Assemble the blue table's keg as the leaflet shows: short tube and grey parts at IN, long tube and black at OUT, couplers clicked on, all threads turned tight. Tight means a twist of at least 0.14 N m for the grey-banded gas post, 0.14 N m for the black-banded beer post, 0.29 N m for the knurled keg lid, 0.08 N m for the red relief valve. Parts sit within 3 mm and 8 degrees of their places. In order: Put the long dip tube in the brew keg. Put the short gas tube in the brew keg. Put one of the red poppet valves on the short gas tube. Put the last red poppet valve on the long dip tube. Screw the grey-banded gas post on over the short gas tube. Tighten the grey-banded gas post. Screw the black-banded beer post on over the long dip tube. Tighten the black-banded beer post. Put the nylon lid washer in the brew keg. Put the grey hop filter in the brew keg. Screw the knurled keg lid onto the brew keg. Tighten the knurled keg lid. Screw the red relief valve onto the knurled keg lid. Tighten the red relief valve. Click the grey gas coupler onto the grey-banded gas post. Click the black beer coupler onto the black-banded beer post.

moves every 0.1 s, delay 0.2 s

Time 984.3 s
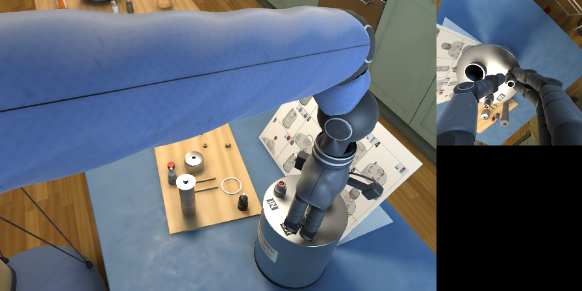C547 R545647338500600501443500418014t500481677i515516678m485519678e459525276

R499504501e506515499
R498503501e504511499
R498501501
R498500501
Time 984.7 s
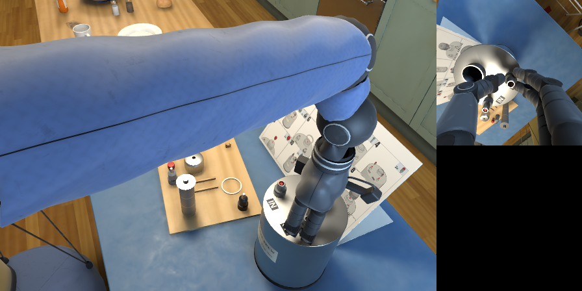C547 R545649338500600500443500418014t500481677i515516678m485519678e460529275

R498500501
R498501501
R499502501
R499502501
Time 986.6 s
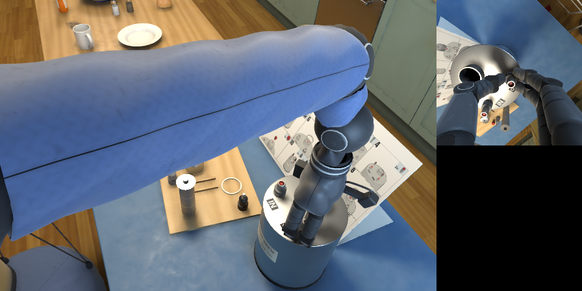C547 R545651338500600500440500420014t500481676i515516678m485519678e460532274

R498499499500549500500t500510496m500492497e504515497
R498499499500550500500
R498499499499550500500
R498499499500549500500
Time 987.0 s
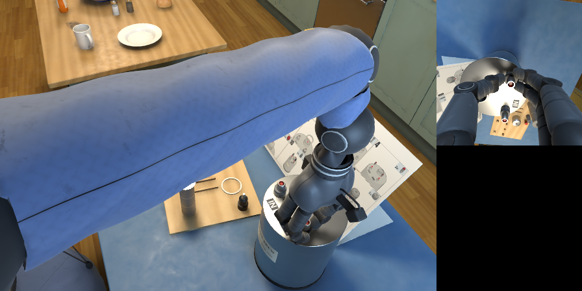C547 R545651338500600501406500466014t500481676i515516678m485519678e461536272

R497499500500549500500e503514497
R497499500500549500500
R497499500499549500500
R497499500500549500500
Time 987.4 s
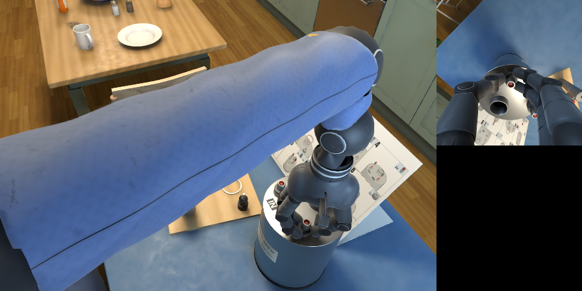C547 R544651337500600500407500538013t500481676i515516678m485519678e461542269

R497499500500549500500e502512498
R496499500500549500500
R496498501499549500500
R497499502500549500500e503511501
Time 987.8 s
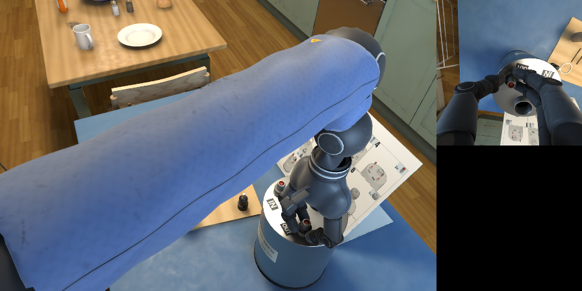C547 R544652337500600500456500590013t500482676i515516678m485520678e462547267

R497499502500549500500
R497498502500549500500
R497499502500548500500e504508504
R497499502500547500500e502502503
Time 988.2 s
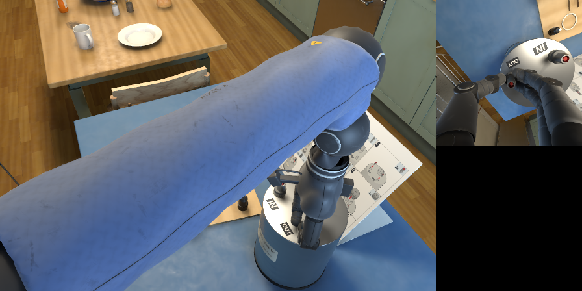C547 R543652337500600500527500596013t500482676i515516678m485520678e462550266

R498498502500547500500
R498498502500547500500e503504504
R498499502500548500500e502500504
R498498503500549500500e502501504
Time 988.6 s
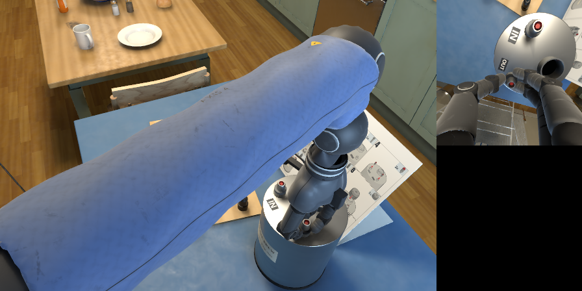C547 R543652338500600500583500555013t500482676i515516678m485520678e462552266

R499498502500549500500e503502505
R499499502500548500500t500508497m500490497
R499498502500535500500e503504504
R499499501500515500500
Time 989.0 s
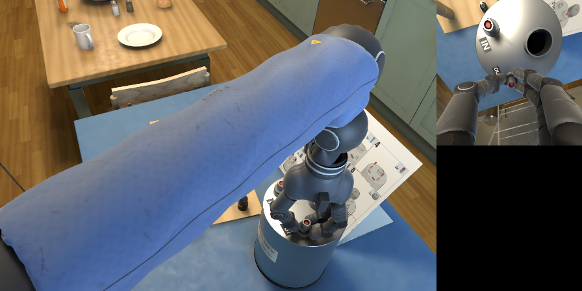C547 R543652338500600500599500486013t500482676i515516678m485520678e463552266

R498498501500503500500
hold
Rt500507497i500495498m500491497
R498498501500499500500t500503499i500498499m500496499
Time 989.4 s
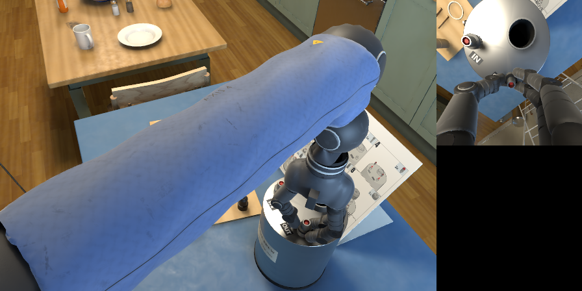C547 R543652339500600500590500456013t500482676i515516678m485520678e463552267

R499498501500498500500t500499500i500501500m500501500e502495506
R499498500500492500500t500498500i500502500m500502500e500487506
R498497500500485500500t500497500i500503500m500503500
R498497499500473500500t500497500i500504500m500504500
R498499499500461500500t500495500i500507500m500505500
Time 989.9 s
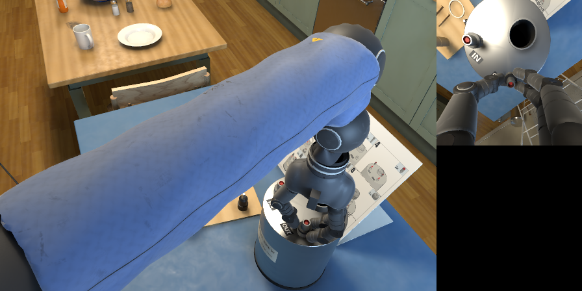C547 R543652339500600500593500464017t500480676i515518678m485521678e462548267

R499499500500454500500i500507500m500503500
R499498500500453500500i500504500m500501500
R499497500500452500500i500501500m500499500
R499497499500451500500e500491505
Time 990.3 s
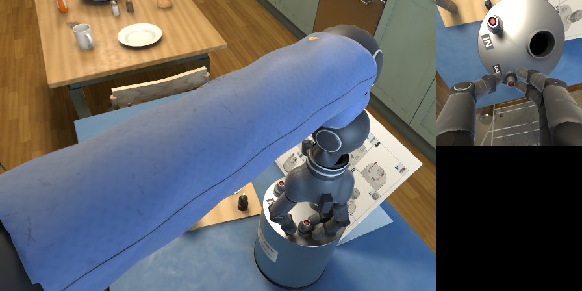C547 R543652338499600500599501512027t500475676i515524678m485526678e462547268

R499499499500450500500
R499498500500450500500
R500498500500450500500e500491506
R500499500500450500500
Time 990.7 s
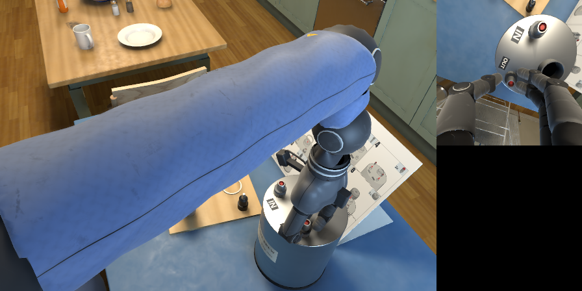C547 R543652337499600500558500581028t500474676i515525678m485525678e461542269

R500498501500450500500e500489508
R500498501500450499500
R500498501500450500500e500490508
R500498501500450500500
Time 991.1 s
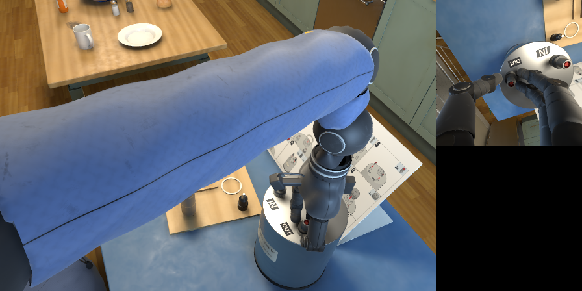C547 R544651337500600500488500599028t500474676i515525678m485525678e461536271

R500498502500450500500e500489510
R499498502500450500500
R500498502500450500500e500488511
R499498502500449500500
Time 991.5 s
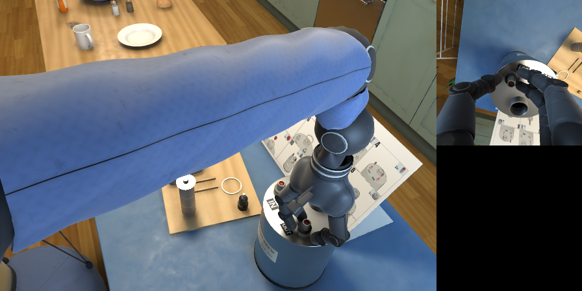C547 R545652337500600500430500571028t500474676i515525678m485525678e460532274

R499498503500448500500e500487513
R499499503501448500500
R499498502501448499500e499486513
R498498502500448499500
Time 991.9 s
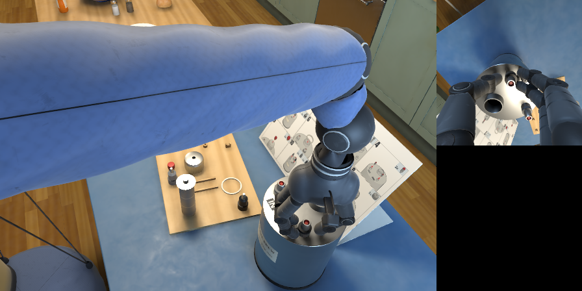C547 R545652338500600500400500503028t500474676i515525678m485525678e460525278

R498497503500447499500
R497498503500449500500
R498498502500451500500
R498499501500452500500e501497508
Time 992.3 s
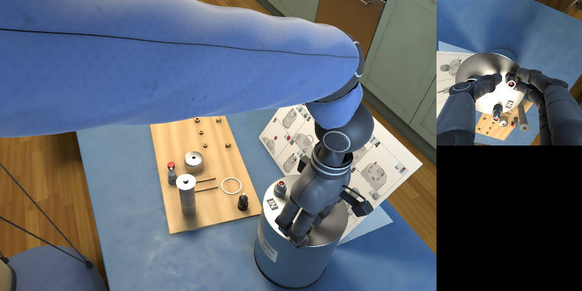C547 R545651339500600500434500425028t500474676i515525678m485525678e458516285

R497498501500452500500e502502503
R497498501500453500500e502504500
R497498501500452500500e502504501
R497499501500452500500e502504501
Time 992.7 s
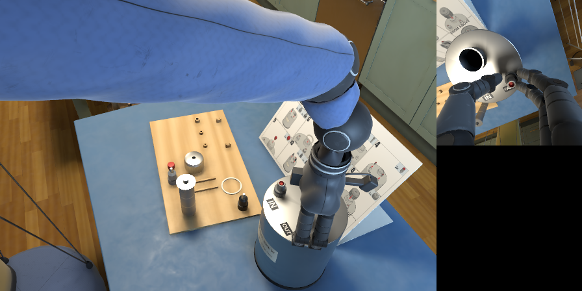C547 R544651339500600500491500400028t500474676i515525678m485525678e457514286

R497498501500452500500e502504501
R497498500500455500500e502504500
R498498500500470500500
hold
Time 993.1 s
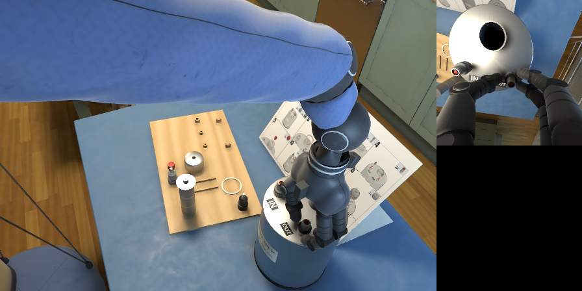C547 R544651339500600500558500419028t500474676i515525678m485525678e457514286

hold
R498499502
R498499501500500500500
hold
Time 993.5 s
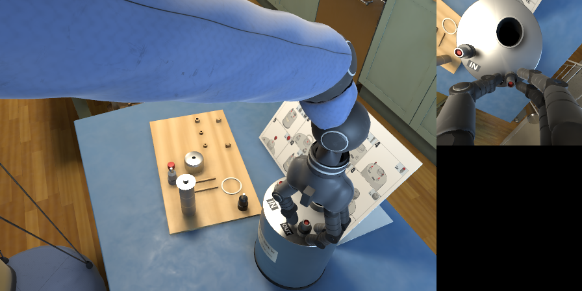C547 R544651338500600500578500437028t500474676i515525678m485525678e457513286

Rt500505500i500495500m500495500
hold
Ri500495500m500495500
Rt500505500i500495500m500495500
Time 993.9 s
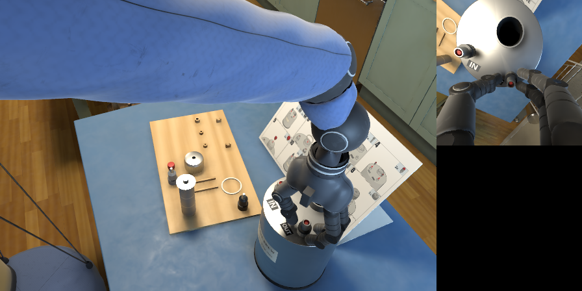C547 R543652338500600500578500437024t500476676i515523678m485523678e457513286

Ri500495500m500499500
Rt500499500i500495500
Rt500502499i500498499m500496499
Rt500506498i500496498m500493498
Rt500508498i500496498
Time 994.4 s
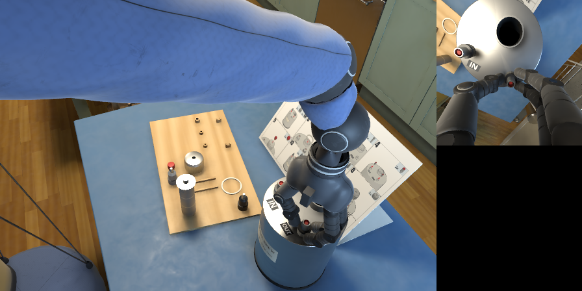C547 R543651338500600500578500437018t500479677i515518679m485521679e457513286

Ri500495498
Rm500494498
hold
Rt500506497
R499498502500503500500e504510497
R499498502500510500500e506516492
R499498501500522500500
R500498501500537500500t500508497i500494498m500492497
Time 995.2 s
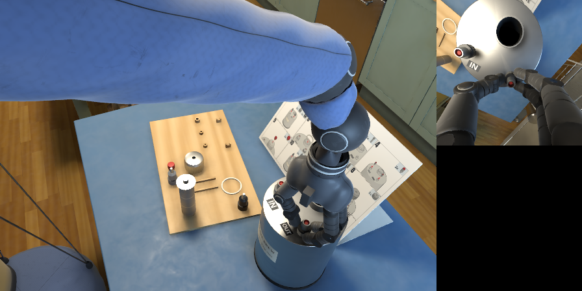C547 R543651339500600500577500436015t500481676i515518678m485519678e457514285

R501498501500548500500t500509497i500493498
R501498501500552500500
R501498501500552500500m500492498
R500498500499552500500e505518494
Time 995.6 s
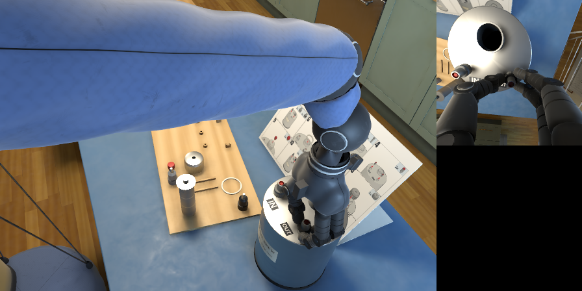C547 R544652339500600500527500404015t500481676i515517678m485519678e459523279

R500498500499552500500m500491497
R500498500500552500500
R500498499500552499500
R500498498500551499500e504516495
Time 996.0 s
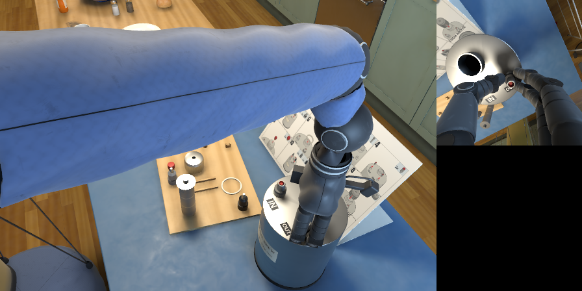C547 R545652339500600500452500412014t500481676i515518678m485519678e460530275

R499498499500550500500
R499498499500549500500
R499498499500549500500
R498498499499550500500e504514499
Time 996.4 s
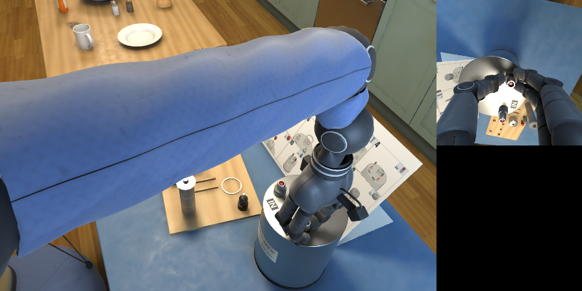C547 R545652338500600500405500469014t500481676i515517678m485519678e461536272

R498498499499549500500
R498498499500549500500
R497498499500550500500e502513497
R497498499500550500500
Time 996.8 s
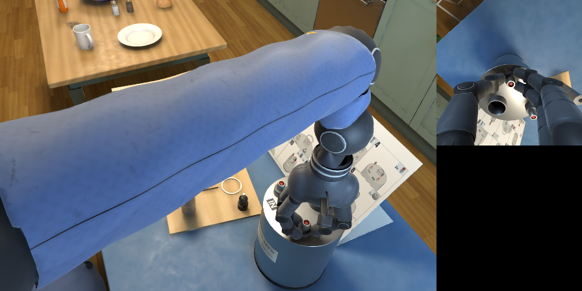C547 R545652337500600500405500532014t500481676i515517678m485519678e462540270

R497498500500549500500
R497498500500549500500
R497498500500550500500e503511500
R497498501500550500500
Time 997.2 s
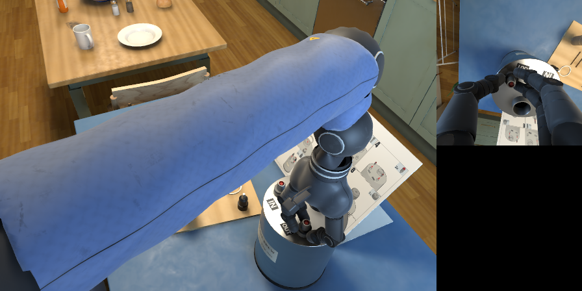C547 R544652337500600500452500588014t500481676i515517678m485519678e462545267

R496498502500550500500
R497498502500549500500e504512502
R497498502500549500500
R497498502500549500500e503506503
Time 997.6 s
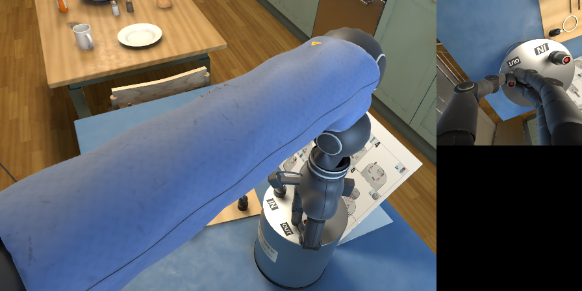C547 R543652337500600500524500597014t500481676i515518678m485519678e462550266

R498498502500548500500
R498498503500548500500e502503503
R498498503500547500500e502503503
R499497503500547500500e503502505
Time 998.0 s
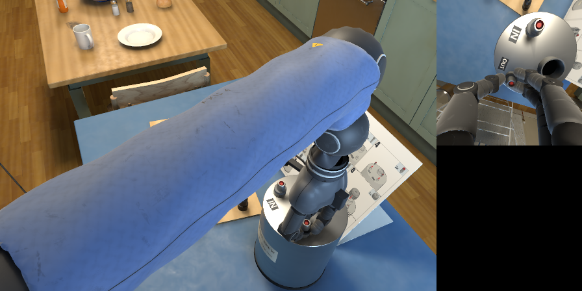C547 R543652338500600500587500549014t500481676i515518678m485519678e462552266

R499498502500547500500e503502505
R499498502500544500500e502500504
R499498502500528500500
hold
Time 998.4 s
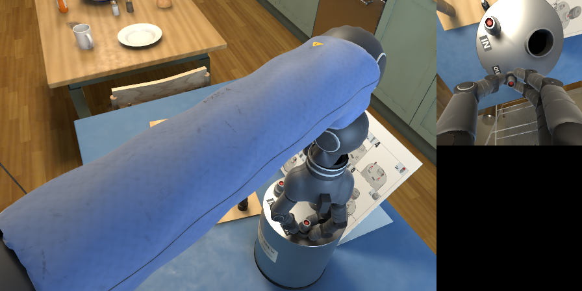C547 R543652338500600500600500490014t500481676i515517678m485518678e463552266

R499498501500502500500t500508497m500493498
Rt500506498i500495498m500495498
hold
R499498501500499500500t500505499i500497499m500496499
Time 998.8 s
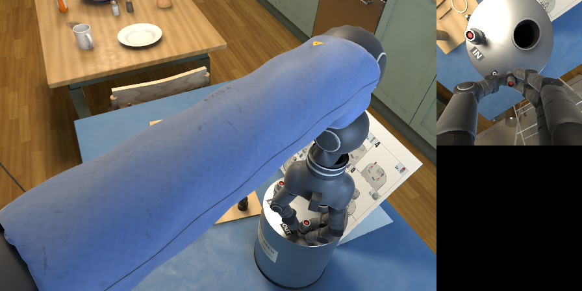C547 R543652338500600500594500465014t500481676i515517678m485518678e463552267

R499498501500498500500t500502500i500499500m500499500
R498498501500497500500t500499500i500501500m500501500e501495504
R498498501500491499500t500498499i500502500m500502500e500488505
R498497501500482499500t500497499i500504500m500504500
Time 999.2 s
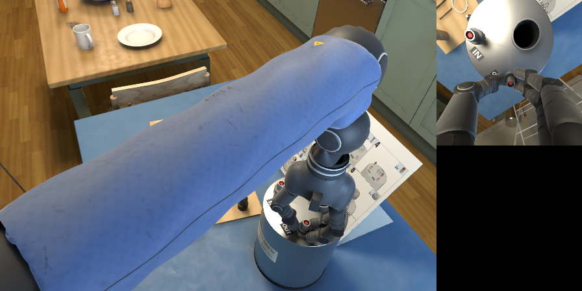C547 R543652338499600500594501466015t500480677i515517678m485519678e463552267

R499497500500469500500t500496500i500504500m500504500
R499498500500457500500t500496500i500505500m500505500
R499499500500451500500m500503500
R498499499500450500500m500501500
